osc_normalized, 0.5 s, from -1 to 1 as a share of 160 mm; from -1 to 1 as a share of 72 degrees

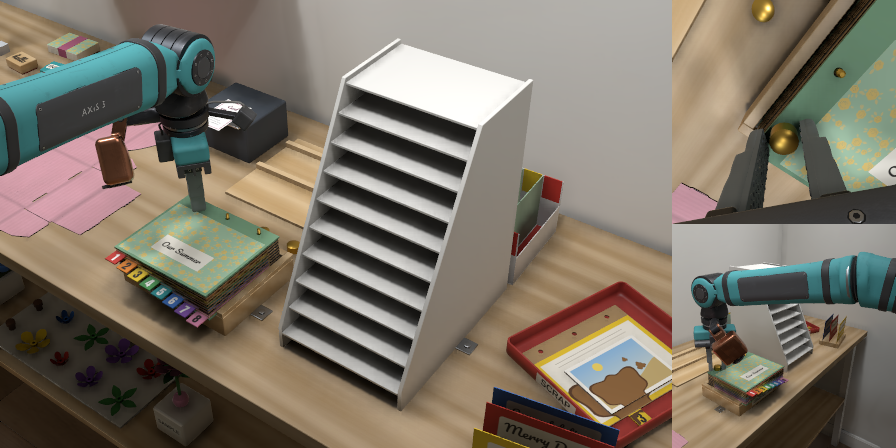R 843 -24 96, 0 0 -100, -75 -66 0, 26. Base. Camera -3 -709 884, 69 37 -62, 46 -89 -2

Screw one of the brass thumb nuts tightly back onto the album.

[-0.004, -0.001, -0.001, -0.001, 0.001, -0.819, 1.00, 0.000, 0.000, 0.000]
